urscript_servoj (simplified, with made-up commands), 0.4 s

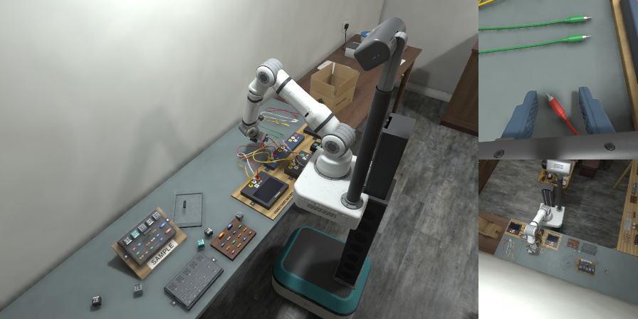R joints 5 53 112 -75 43 -21, 519 -192 60, -6 -66 -75, -100 9 0, 44. Torso joints 599. Base. Camera -178 1125 1279, 40 -61 -68, -85 -52 -4
servoj([0.0958, 0.9324, 1.9548, -1.3011, 0.7539, -0.3734])
rq_move(152)
set_torso([0.599])
set_base([0.000, 0.000, 0.0000])

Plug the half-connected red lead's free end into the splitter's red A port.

servoj([0.0884, 0.9529, 1.9338, -1.2895, 0.7757, -0.3791])
set_base([0.000, 0.000, 0.0001])
